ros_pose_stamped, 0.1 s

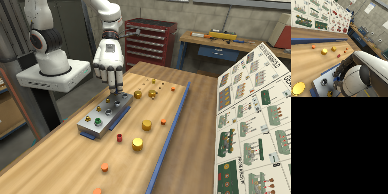R 502 -199 108, -1 -1 -100, 26 -97 1, 9, tips 22 51 176, 34 81 178, 8 81 177, -15 60 80, -31 59 72. Base. Camera 694 -722 454, -10 81 -58, 99 16 6
pose: {position: {x: 0.5024, y: -0.1993, z: 0.1084}, orientation: {x: 0.992, y: 0.129, z: -0.006, w: 0.005}}
gripper: {position: 0.0090}
thumb: {thumb_x: 0.0215, thumb_y: 0.0508, thumb_z: 0.1758}
index: {index_x: 0.0341, index_y: 0.0812, index_z: 0.1779}
middle: {middle_x: 0.0083, middle_y: 0.0810, middle_z: 0.1772}
ring: {ring_x: -0.0145, ring_y: 0.0598, ring_z: 0.0800}
little: {little_x: -0.0310, little_y: 0.0592, little_z: 0.0724}
base: {forward: 0.0000, left: 0.0000, turn_left: 0.000}

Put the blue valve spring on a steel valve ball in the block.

pose: {position: {x: 0.5268, y: -0.1782, z: 0.1028}, orientation: {x: 0.990, y: 0.144, z: -0.001, w: 0.002}}
gripper: {position: 0.0000}
thumb: {thumb_x: 0.0222, thumb_y: 0.0597, thumb_z: 0.1729}
index: {index_x: 0.0330, index_y: 0.0759, index_z: 0.1761}
middle: {middle_x: 0.0086, middle_y: 0.0773, middle_z: 0.1757}
ring: {ring_x: -0.0145, ring_y: 0.0617, ring_z: 0.0791}
little: {little_x: -0.0304, little_y: 0.0591, little_z: 0.0723}
